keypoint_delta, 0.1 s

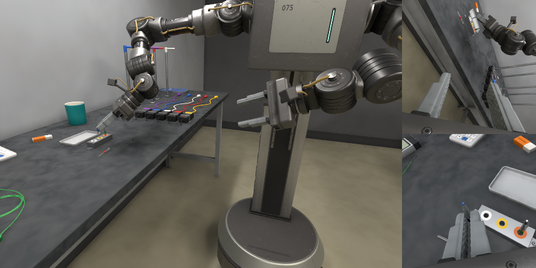R -340 248 713, -72 61 -32, -41 0 91, 6. L 112 149 552, -81 36 45, -1 -79 61, 50. Camera 1128, 1 35 94, 100 -2 0

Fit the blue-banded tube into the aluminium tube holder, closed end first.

R499503500498500506503500495 L500500500
